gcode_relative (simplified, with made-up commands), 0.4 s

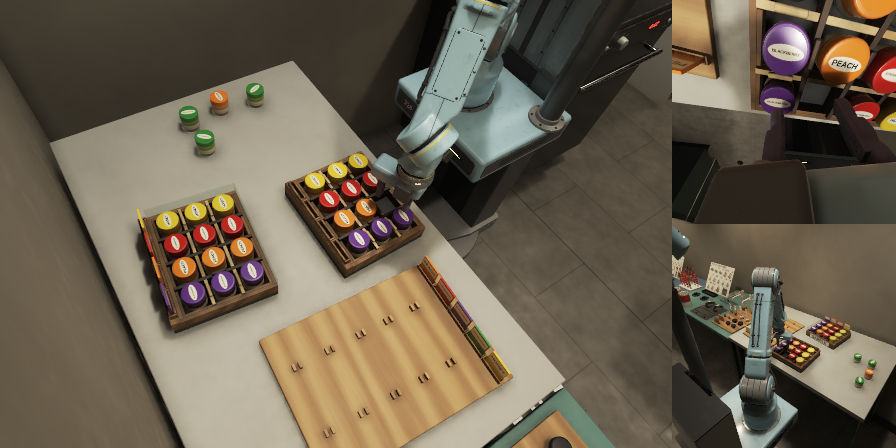R 437 231 91, 0 1 -100, 38 -93 -1, 50. Base. Camera 914 581 861, -36 -41 -84, -83 55 9

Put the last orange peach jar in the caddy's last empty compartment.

G91 G1 X38.5 Y-97.2 Z5.7 A0.0 B-0.1 C-14.0 S54.8
